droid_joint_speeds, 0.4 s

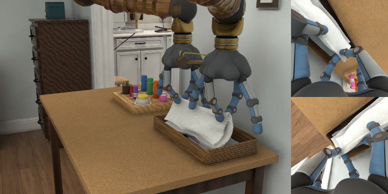R joints 53 67 -101 90 66 -79 31, 692 -305 121, 0 1 -100, 98 18 0, 3, tips 0 -4 178, 115 0 177, 0 18 178, -116 0 177. L joints 8 60 -86 72 60 -84 76, 684 -102 116, 0 0 -100, -98 -19 0, 3, tips 0 13 175, 116 0 177, 0 -10 173, -115 0 177. Torso joints 507. Base. Camera 162 -975 408, 40 88 -27, 91 -41 0

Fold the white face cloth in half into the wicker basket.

[-0.09, -0.02, 0.03, -0.15, 0.01, 0.03, -0.06, 1.00, 0.000, 0.000, 0.000, 0.000, 0.000, 0.000, 0.000, 0.000, 0.000, 0.000, 0.000, 0.000, -0.05, 0.03, -0.01, -0.16, 0.05, 0.08, -0.09, 1.00, 0.000, 0.000, 0.000, 0.000, 0.000, 0.000, 0.000, 0.000, 0.000, 0.000, 0.000, 0.000, 0.001, 0.000, 0.000, 0.000]
